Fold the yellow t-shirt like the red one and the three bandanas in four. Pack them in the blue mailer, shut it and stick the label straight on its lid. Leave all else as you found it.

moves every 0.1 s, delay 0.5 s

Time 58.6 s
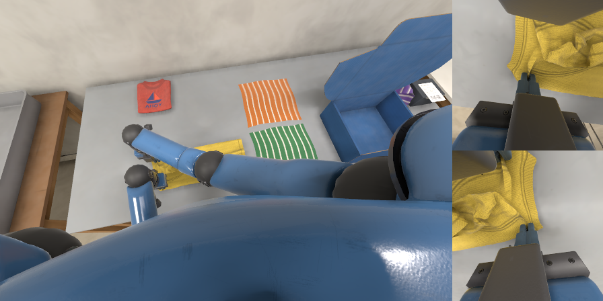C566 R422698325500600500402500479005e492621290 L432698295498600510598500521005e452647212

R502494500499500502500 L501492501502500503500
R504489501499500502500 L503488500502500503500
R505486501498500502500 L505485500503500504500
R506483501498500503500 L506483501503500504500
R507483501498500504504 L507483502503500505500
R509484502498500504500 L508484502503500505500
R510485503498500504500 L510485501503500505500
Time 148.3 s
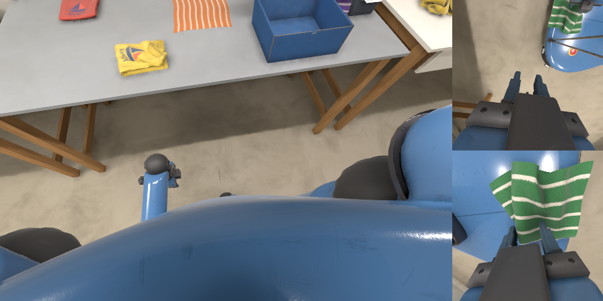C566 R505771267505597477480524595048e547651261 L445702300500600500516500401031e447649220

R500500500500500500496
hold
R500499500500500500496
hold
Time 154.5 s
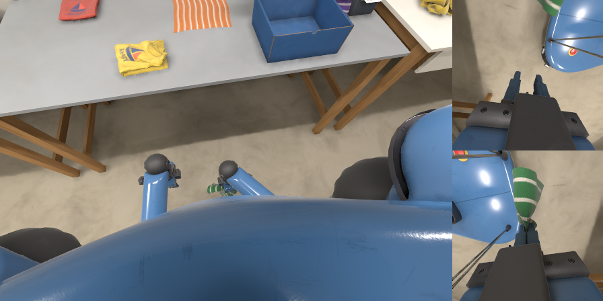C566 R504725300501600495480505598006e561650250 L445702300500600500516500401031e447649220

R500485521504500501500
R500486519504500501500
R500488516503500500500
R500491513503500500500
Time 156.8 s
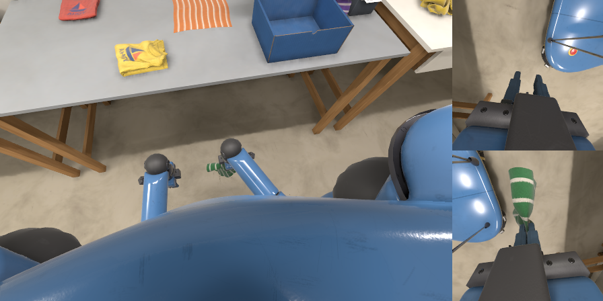C566 R504707323497599510480490597006e555651254 L445702300500600500516500401031e447649220

R498473513505500501500 L495485506504500501500
R497470514505500501500 L495485506504499501500
R497469514505500501500 L495484507504499500500
R497470514505500501500 L494484507504500500500
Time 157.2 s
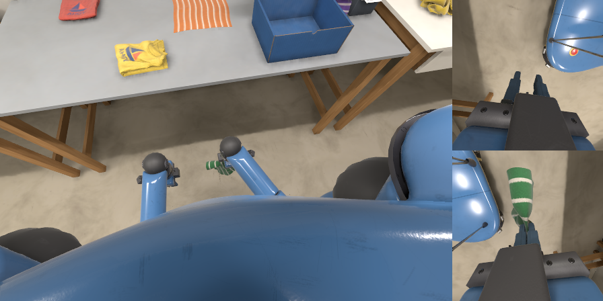C566 R504703325497599513480486597006e555651255 L444699301500600502517502402031e447649220

R497470514505500501500 L494484507504500501500
R498470514505500501500 L495484507504499501500
R498469514506500501500 L495484507504499501500
R497469514506500501500 L495484507504500501500
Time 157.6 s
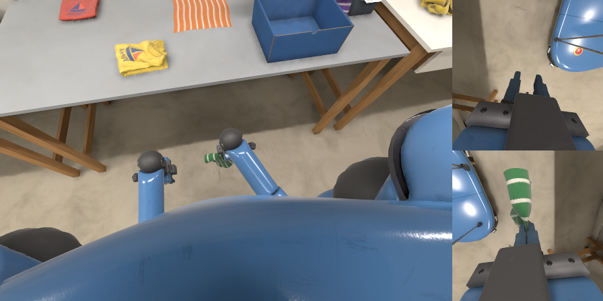C566 R503690331495598520480479596006e553651257 L442692304499600508518508402031e447650221

R497470514505500501500 L495484507504500501500
R497470515505500501500 L495484506503499501500
R497469515505500501500 L494484506504499501500
R497470513505500501500 L495484507504499501500
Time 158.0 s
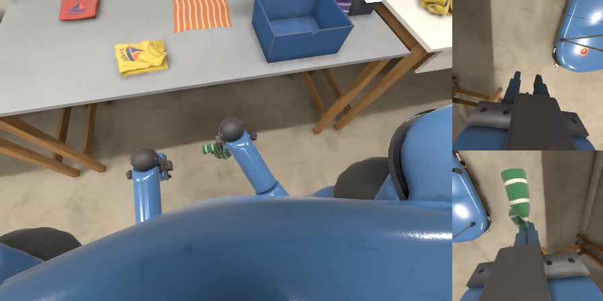C566 R502677337494596528481471594006e550651261 L440685307498599514519514403031e447650222

R497472512505500501500 L496485506504500501500
R498474512505501501500 L496487505503500500500
R499479510504501500500 L496489505502500500500
R498483508503500500500 L497491504502500501500
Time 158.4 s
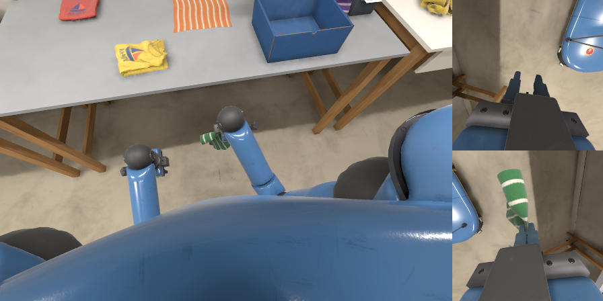C566 R500665343492593535481465592006e546650267 L438679309496598519519519404031e448650224

R498488505 L498494502
R500493503501500500500 L499496501501499500500
hold
R500499500
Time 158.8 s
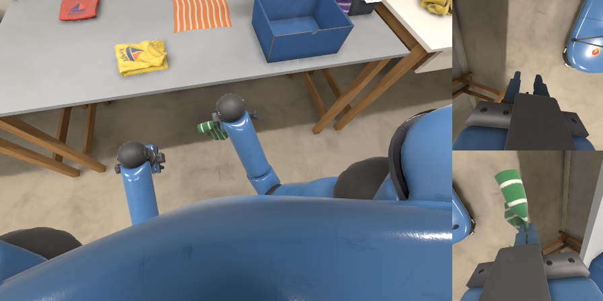C566 R499651349491590542483457589006e541649273 L435672312495597525519525405031e448650226

hold
hold
L500500500
hold
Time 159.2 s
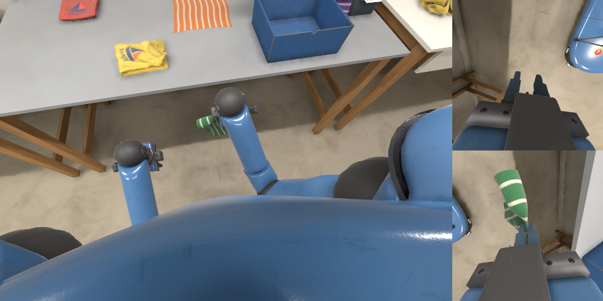C566 R499647351491589544482455587006e539648277 L435670313495596526520527406031e448650228

R500499500 L500499500
R500496500e501496499 L500496500e500496500
R500490500e501490499 L500490500e500490499
R500485500e501485499 L500485500e500485499
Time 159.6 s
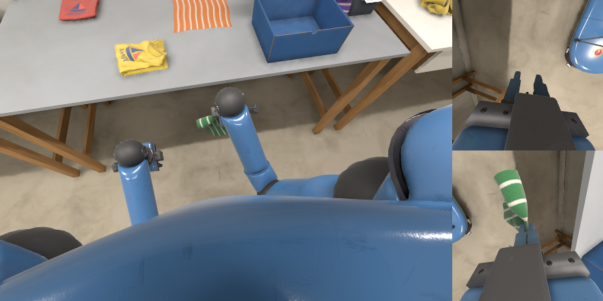C566 R499647351491589544482455587006e539648277 L435670313495596526520527406031e448650228

R500481500e501482499 L500482500e500481499
R500477500e500479500 L500477500e500479500
R500474500e499478502 L500473500e500479502
R500475500e499479502 L500475500e500479502
R500477500e499479501 L500477500e500480501
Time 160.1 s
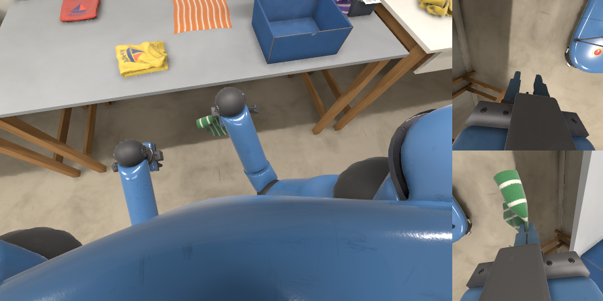C566 R499647351491589544482455587006e539648277 L435670313495596526520527406031e448650228

R500480500e501480499 L500480500e500480499
R500480500e501480499 L500480500e500480499
R500479499e500480500 L500479500e500480500
R500480500e501480499 L500480500e500480499
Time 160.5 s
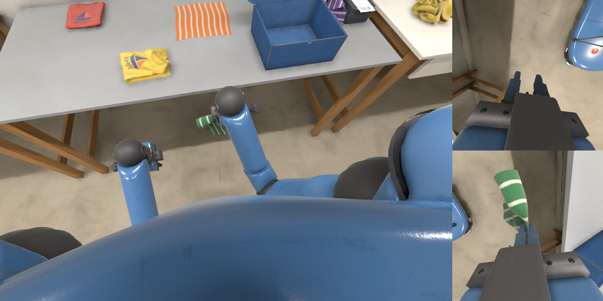C566 R499646351491589544482455587006e538648278 L435669313495596526520527406031e447651228

R500479500e501480499 L500480500e500479499
R500479500e500479500 L500479499e500479499
R500478500e500479500 L500478500e500479500
R500478500e500479500 L500478500e500479500
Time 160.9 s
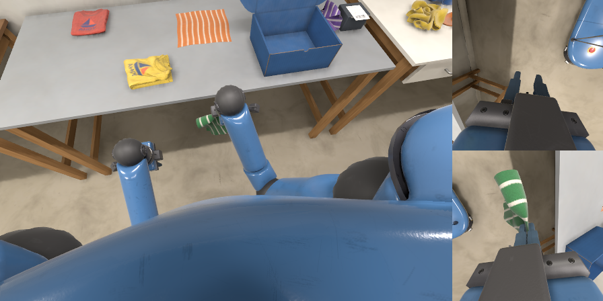C566 R499645351491589544482455587006e538648278 L435668313495596526520527406031e447651229

R500479500e501479499 L500479500e500479500
R500480500e501480499 L500480500e500479499
R500479500e501480500 L500479500e500480499
R500478500e500480500 L500478500e500480500
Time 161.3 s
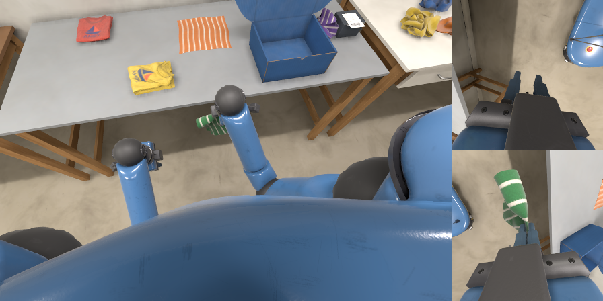C566 R499645351491589544482455587006e538648278 L435668313495596526520527406031e447651229

R500479500e501480499 L500479500e500479499
R500479500e501479499 L500480500e500479499
R500479499e501479499 L500479500e500479499
R500481499e502480498 L500481500e500479498
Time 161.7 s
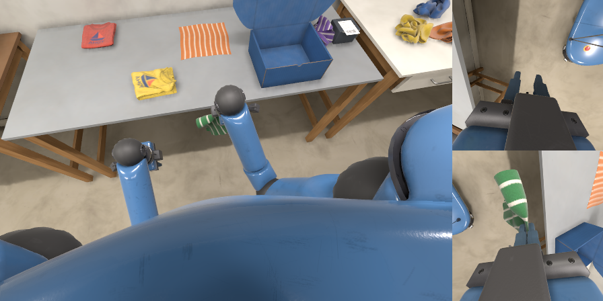C566 R499645351491589544482455587006e538648278 L434668313495596526520527406031e447651229

R500486500e503481496 L500486500e501479496
R500491500e503488497 L500491499e500486496
hold
hold
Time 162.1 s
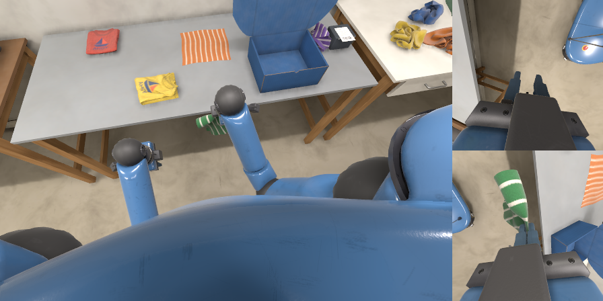C566 R499645351491589544482455587006e538647278 L434668313495596526520527406031e447649229

hold
hold
hold
hold
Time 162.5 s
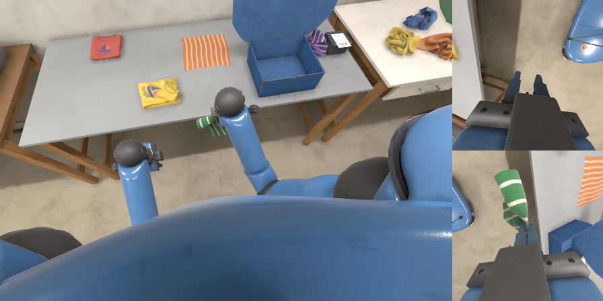C566 R499647351491589544482455588006e539648277 L434670313495596526520527406031e448650227

hold
hold
hold
hold
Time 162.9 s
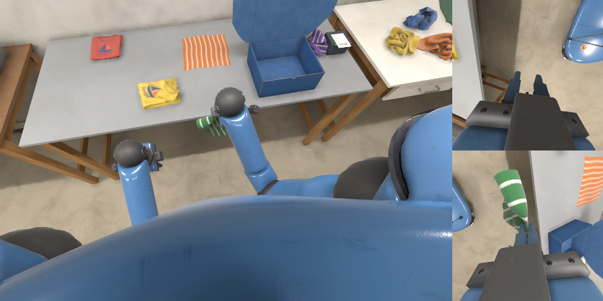C566 R499647351491589544482455587006e539648277 L434670313495596526520527406031e448650227

hold
B500503500
B503510500
B507519500
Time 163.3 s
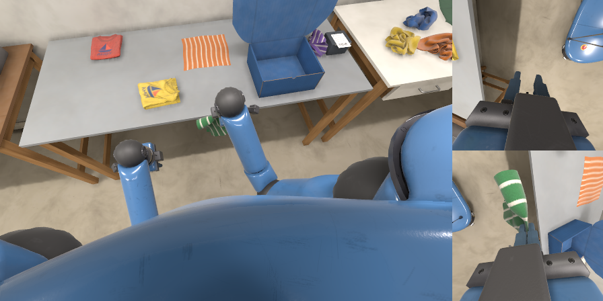C566 R499647351491589544482455587006e539648277 L434670313495596526520527406031e448650228

R497500500500500500500 B511528500
B514536500
L497501501 B516543500
R498499501 B518548500
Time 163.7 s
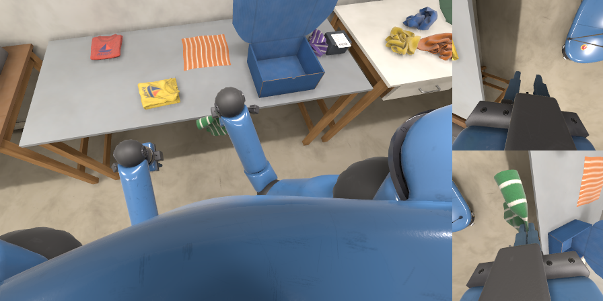C566 R498647351491589544482455587006e538648277 L434670313494596526520527406031e447650227

B520554500
B522558500
B523561501
B524562501
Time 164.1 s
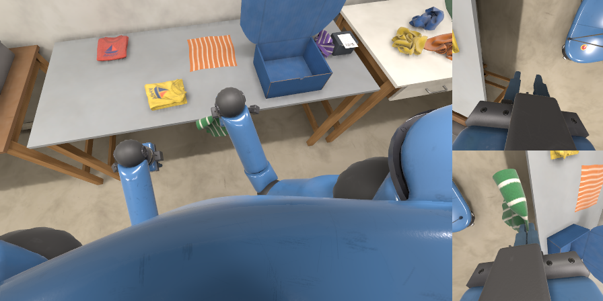C566 R498647351490589544483455587006e538648277 L434670313494596526520527406031e447650228

R499500500 B524563500
B523563500
B523561500
B522557500
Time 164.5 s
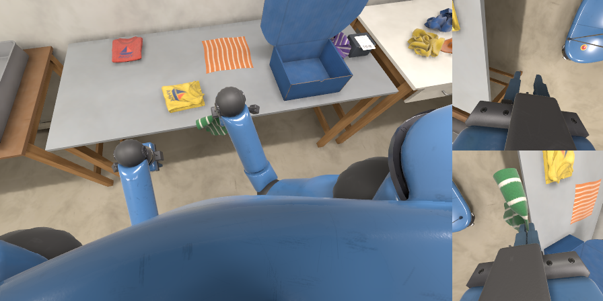C566 R498647351490589544483455587006e538648277 L434670313494596526520527406031e447650228

B520553500
B518548501
B516542500
B513535500
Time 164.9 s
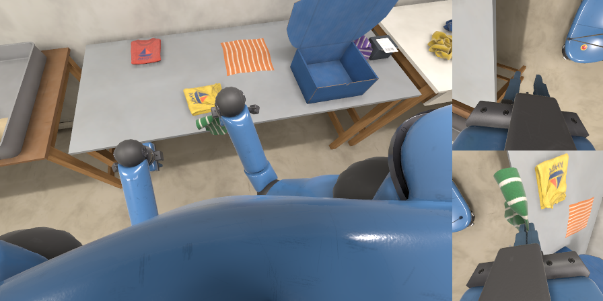C566 R499647351491589544482455588006e539648277 L435670313495596526520527406031e448650227

B510527500
B507518500
B503509500
B502504500
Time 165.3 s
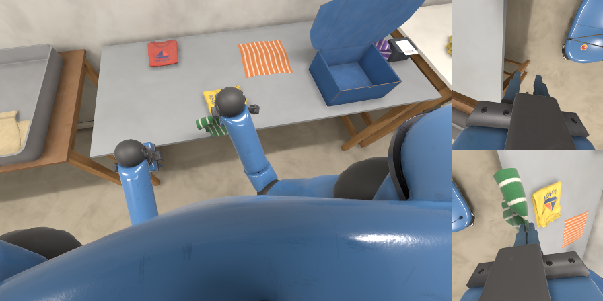C566 R499647351491589544482455587006e539648277 L435670313495596526520527406031e448650227

B507507500
L501499500 B515515500
B523524500
B529531500
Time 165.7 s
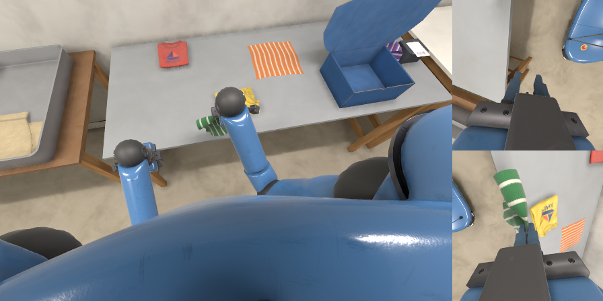C566 R499647351491589544482455587006e539648277 L435670313495596526520527406031e448650228

B533536500
B535538500
B536537500
B534535500
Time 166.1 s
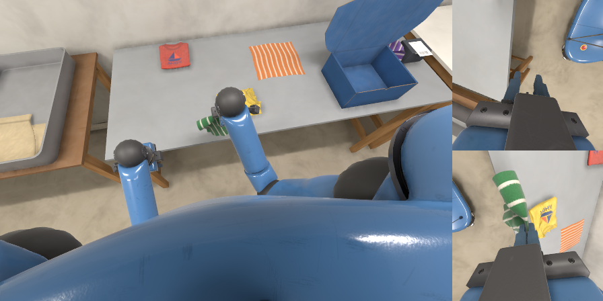C566 R498646351490589545483454587006e535648279 L434669314494596527520527406031e444651230

B531532500
B526527499
B520521500
B513514500
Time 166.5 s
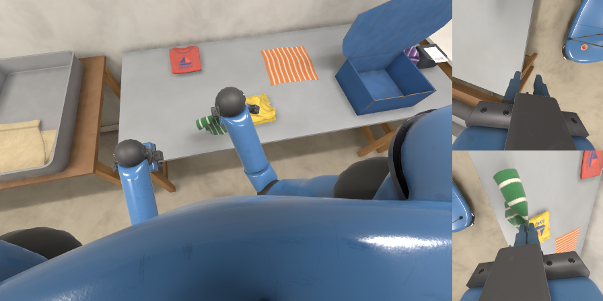C566 R499647351491589544482455588006e540648276 L435670313495596526520527406031e448650227

hold
hold
hold
hold
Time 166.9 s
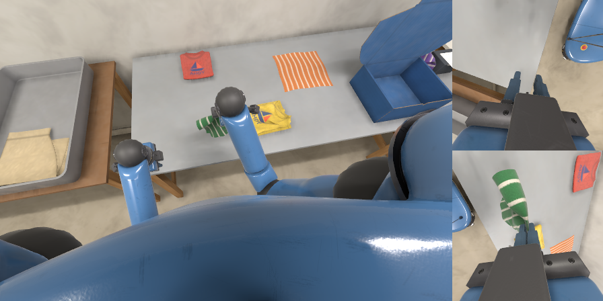C566 R499647351491589544482455588006e537648277 L435670313495596526520527406031e446650228

hold
hold
hold
hold
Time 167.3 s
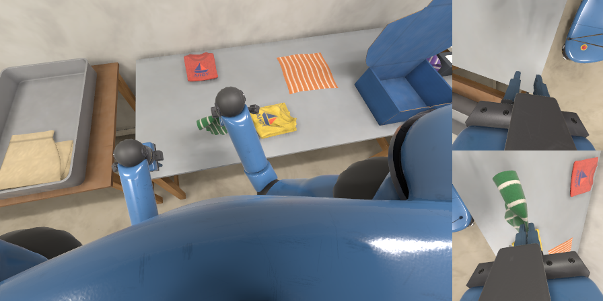C566 R499647351491589544482455588006e539648276 L435670313495596526520527406031e448650227

hold
hold
hold
hold
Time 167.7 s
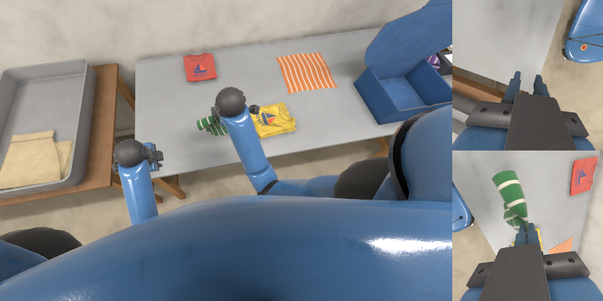C566 R499647351491589544482455587006e539648277 L435670313495596526520527406031e448650228

hold
hold
hold
hold
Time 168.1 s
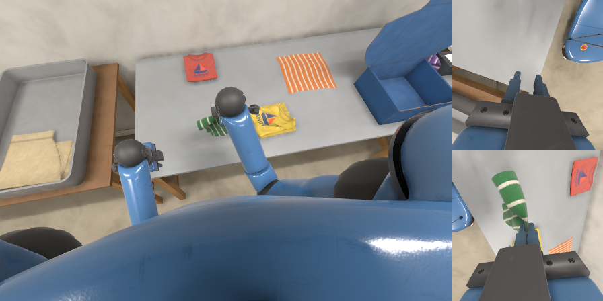C566 R499647351491589544482455587006e539648277 L434670313495596526520527406031e447651228

hold
hold
R498501500
R496502500499500500500
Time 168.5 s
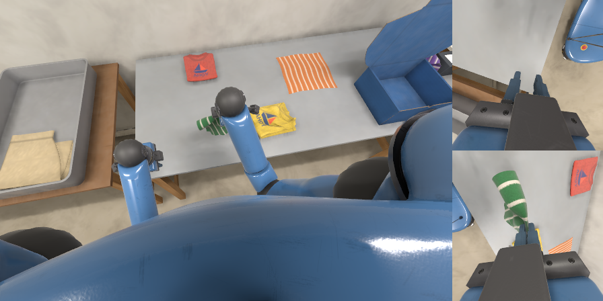C566 R499647351491589544482455587006e539648277 L435670313495596526520527406031e448650228

R493503499
R489504499498500499500
R486506499497500499500
R485507499497500500500
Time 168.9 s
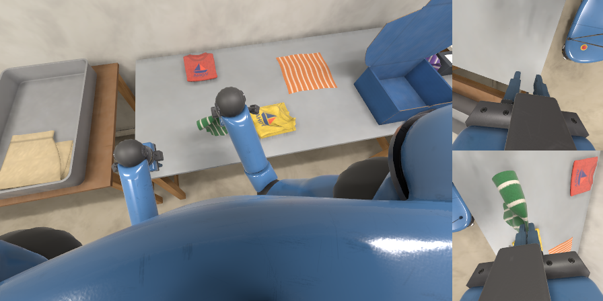C566 R499647351491589544482455587006e539648277 L434670313495596526520527406031e448650228

R484507499497500500500
R484507499497500499500
R485508499497500499500
R486509500497500500500
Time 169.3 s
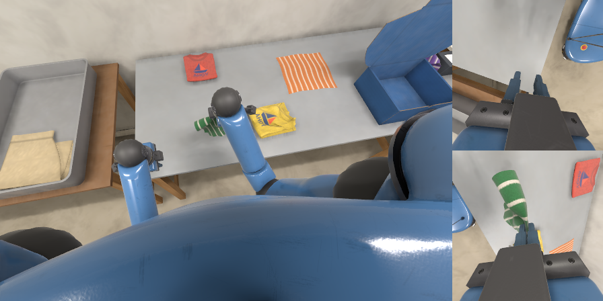C566 R496648351491590542482457588006e537648278 L434670313495596526520527406031e447650228

R486510501496500500500
R487510501495499499500
R487511501495500499500
R488513501496500499500
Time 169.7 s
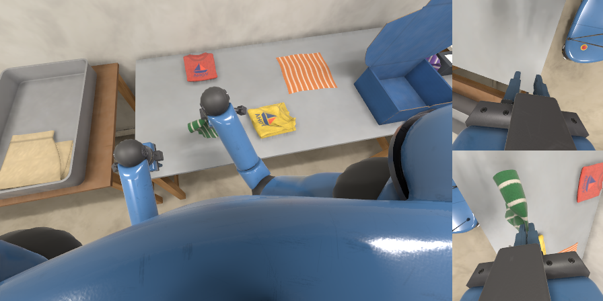C566 R489652350493592538482461590006e534647280 L435670313495596526520527406031e448650228

R489513502496500499500
R491513503495500500500
R493514504495500500500
R495514507496500499500
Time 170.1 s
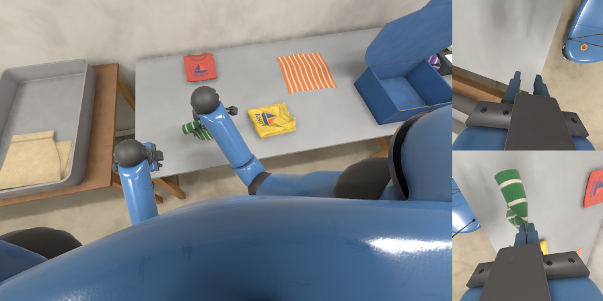C566 R483656351493594532481467593006e531645282 L435670313495596526520527406031e448650228

R496512509497500499500
R496511510497500500500
R496511512497500500500
R497511512497500499500
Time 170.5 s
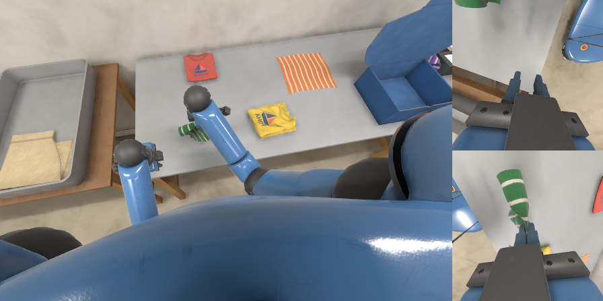C566 R478662352495597525481474595006e528644285 L435670313495596526520527406031e448650228

R498513508497500499500
R499515503496500500500
R501515497496500500500
R502515493496500499500
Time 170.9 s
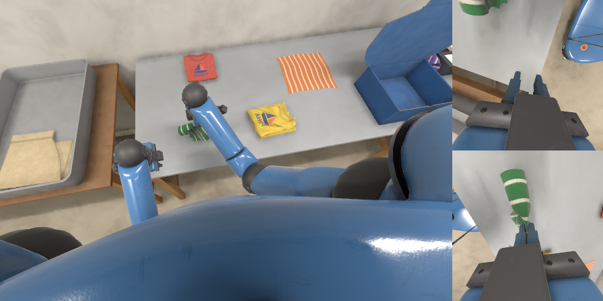C566 R475668355496598520481480596006e526642288 L435670313495596526520527406031e448650228

R502516493496500499500
R502516495496500499500
R501517497496500499500
R500517499496500499500
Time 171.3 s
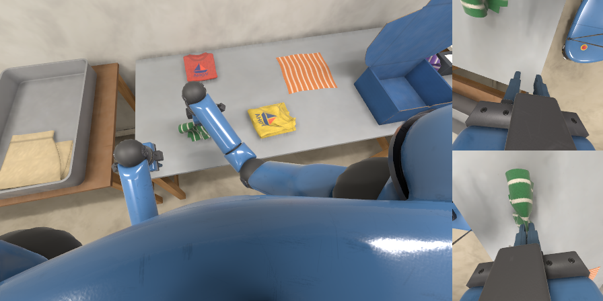C566 R475674359497599514481485597006e525640292 L435670313495596526520527406031e448650228

R500517500497500500500
R500516500497500500500
R501515500497500499500
R500512500
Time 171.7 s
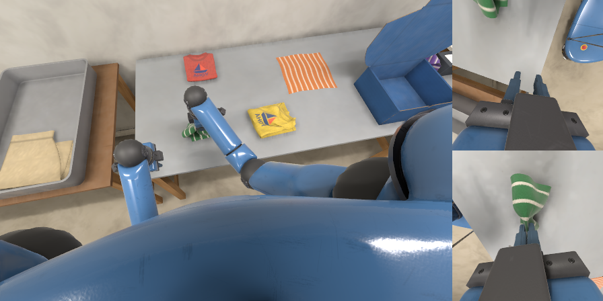C566 R475681356498600508481492598006e525641291 L434670313495596526520527406031e448651228

R500509500499500500500
R500506500
R500502500499500500500
hold
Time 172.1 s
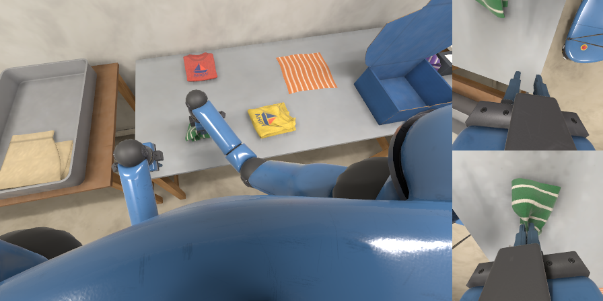C566 R475689356499600503481497598006e525640292 L435670313495596526520527406031e448650228

hold
hold
hold
R500500500
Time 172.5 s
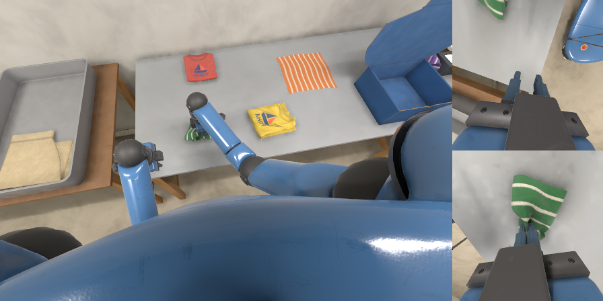C566 R475693356500600501481499598006e525640293 L435670313495596526520527406031e448650228

R499500500
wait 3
R500500500500500500529
R500499500
hold
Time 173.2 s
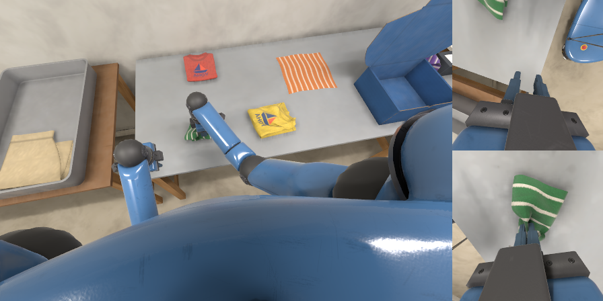C566 R475693356500600500481500598006e524639294 L435670313495596526520527406031e448650228

hold
hold
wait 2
R500499500
hold
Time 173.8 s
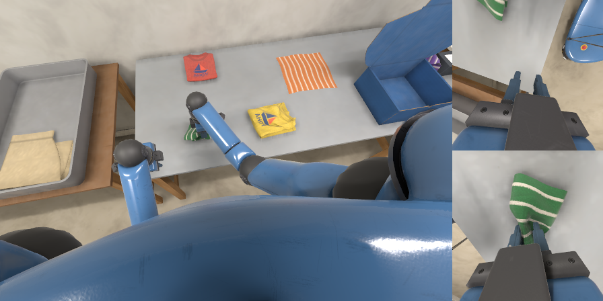C566 R475693356500600500481500598024e524639294 L435670313495596526520527406031e448650228

R500498500
R500493500
R500483500
R500476500
R500474500
R503476500500500501500
R508478501501500504500
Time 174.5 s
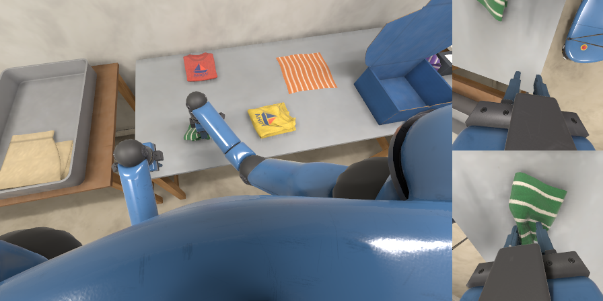C566 R475693356500600500481500598035e524639294 L435670313495596526520527406031e448650228

R514482502501500505500
R519486503501500505500
R521489503501500505500
R522490503501500504500
